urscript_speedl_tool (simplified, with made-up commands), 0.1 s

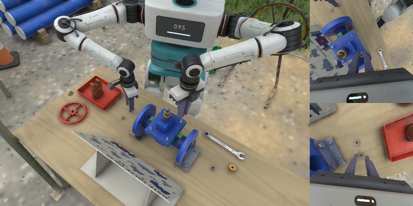R -105 916 718, 0 100 0, -44 0 90, 32. L 135 747 552, 0 100 0, 83 0 56, 16. Base. Camera 962, 2 78 63, 100 -3 0

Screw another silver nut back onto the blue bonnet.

right: speedl(in_tool([-0.004, 0.008, 0.090, 0.00, 0.00, -0.18]), a=5)
right: rq_move(191)
left: speedl(in_tool([0.001, 0.000, 0.101, 0.00, 0.00, 0.00]), a=5)
left: rq_move(254)
set_base([0.000, 0.000, 0.00])
